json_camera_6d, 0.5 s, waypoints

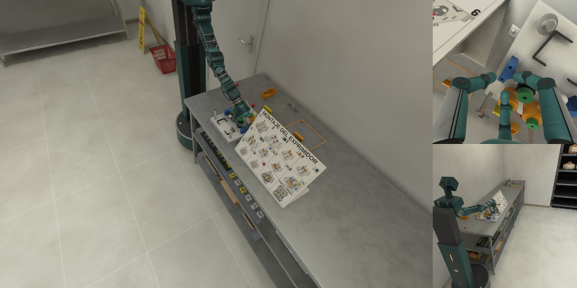R 171 -123 1251, 28 60 74, -47 -59 66, 36, tips 0 -27 153, 23 13 153, -23 13 153. Base. Camera 1005, 3 -61 -79
{"arm": {"position": [0.171, -0.123, 1.251], "rotation": [-0.837, 0.536, -0.114, -0.468, -0.591, 0.658], "gripper": 0.036, "thumb": [0.000, -0.027, 0.153], "index": [0.023, 0.013, 0.153], "middle": [-0.023, 0.013, 0.153]}, "base": [0.000, 0.000, 0.000]}

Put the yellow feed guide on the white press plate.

{"arm": {"position": [0.195, -0.160, 1.244], "rotation": [-0.785, 0.584, -0.209, -0.568, -0.542, 0.620], "gripper": 0.045, "thumb": [0.000, -0.031, 0.153], "index": [0.027, 0.015, 0.153], "middle": [-0.027, 0.015, 0.153]}, "base": [0.000, 0.000, 0.000]}
